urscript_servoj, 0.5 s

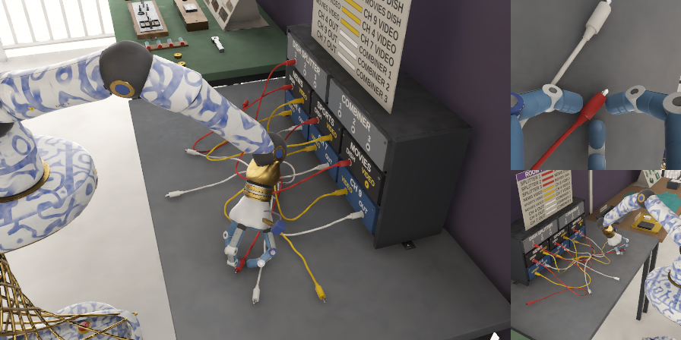R joints 31 64 22 77 127 -71 28, 490 -268 829, -39 -39 -84, -91 31 27, 26, tips 0 -23 131, 17 9 131, -18 11 133. Torso joints 570. Base. Camera 315 -970 1628, 23 76 -60, 96 -30 -1
servoj([0.5475, 1.1169, 0.3817, 1.3427, 2.2223, -1.2376, 0.4897])
rq_move(209)
set_thumb([0.000, -0.023, 0.131])
set_index([0.017, 0.009, 0.131])
set_middle([-0.018, 0.011, 0.133])
set_torso([0.570])
set_base([0.000, 0.000, 0.0000])

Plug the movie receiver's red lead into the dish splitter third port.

servoj([0.5444, 1.0951, 0.3913, 1.3413, 2.2348, -1.2647, 0.4771])
rq_move(201)
set_thumb([0.000, -0.026, 0.134])
set_index([0.019, 0.011, 0.132])
set_middle([-0.019, 0.011, 0.133])
